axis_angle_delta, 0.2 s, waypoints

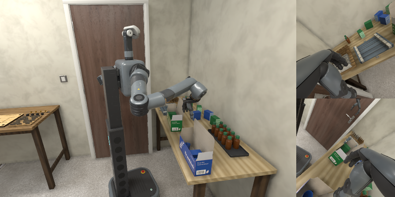R 337 -365 1110, 10 3 -99, 17 98 5, 77, tips 17 0 124, 28 93 125, 6 93 124, -17 94 121. L 298 477 1148, 0 0 -100, -100 10 0, 66, tips 17 -5 124, 27 -87 125, 6 -88 124, -16 -89 121. Base. Camera -238 -1138 1535, 33 89 -32, 93 -36 -3

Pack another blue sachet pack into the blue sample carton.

right position: 3.4 4.3 0.8; rotation: 0.65 -0.27 0.71 0.7; gripper: 7.7; thumb: -0.1 0.0 0.0; index: 0.0 0.0 0.0; middle: 0.0 0.1 0.0; ring: 0.0 0.0 0.0
left position: 0.0 0.0 0.0; gripper: 6.6; thumb: 0.0 0.1 0.0; index: 0.0 0.0 0.0; middle: 0.0 0.0 0.0; ring: 0.0 0.0 0.1
base: 0.0 0.0 0.0
